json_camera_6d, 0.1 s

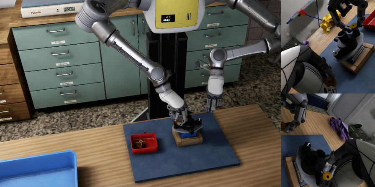R 156 111 1405, 3 81 59, 73 38 -56, 16, tips 16 33 133, 26 64 135, 6 67 135, -11 47 60. L 312 64 1478, 3 81 59, 15 -59 80, 17, tips 16 -34 134, 26 -67 135, 7 -67 135, -11 -45 63. Base. Camera 1061, -3 -80 -59
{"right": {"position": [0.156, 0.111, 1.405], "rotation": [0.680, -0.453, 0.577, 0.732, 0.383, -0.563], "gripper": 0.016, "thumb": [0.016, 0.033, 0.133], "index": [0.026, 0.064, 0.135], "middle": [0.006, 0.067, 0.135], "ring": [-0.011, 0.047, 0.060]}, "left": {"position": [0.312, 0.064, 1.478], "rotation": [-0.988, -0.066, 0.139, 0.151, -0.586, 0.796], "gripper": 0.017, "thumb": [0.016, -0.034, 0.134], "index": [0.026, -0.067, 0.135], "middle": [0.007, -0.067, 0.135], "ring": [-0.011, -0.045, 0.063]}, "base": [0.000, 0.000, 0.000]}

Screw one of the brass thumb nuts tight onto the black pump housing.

{"right": {"position": [0.155, 0.113, 1.405], "rotation": [0.681, -0.452, 0.576, 0.732, 0.384, -0.563], "gripper": 0.001, "thumb": [0.012, 0.061, 0.123], "index": [0.024, 0.054, 0.131], "middle": [0.006, 0.051, 0.128], "ring": [-0.011, 0.047, 0.060]}, "left": {"position": [0.312, 0.059, 1.476], "rotation": [-0.988, -0.065, 0.140, 0.151, -0.589, 0.794], "gripper": 0.002, "thumb": [0.018, -0.063, 0.122], "index": [0.023, -0.051, 0.129], "middle": [0.006, -0.054, 0.129], "ring": [-0.011, -0.045, 0.061]}, "base": [0.000, 0.000, 0.000]}
